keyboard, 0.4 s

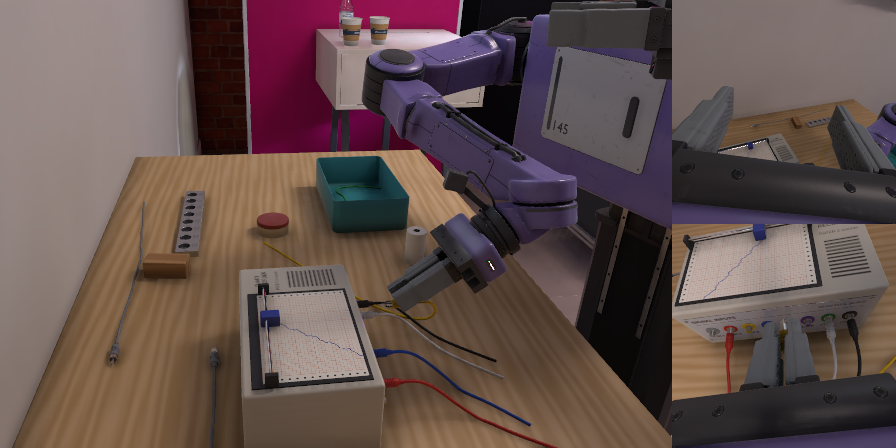R 95 404 643, -81 56 -17, -21 0 98, 9. L 206 64 564, -94 7 33, 33 2 94, 94. Base. Camera 1297, 1 43 90, 100 -3 0

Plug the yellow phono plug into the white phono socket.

R> a9 f33 s2 e1 x9
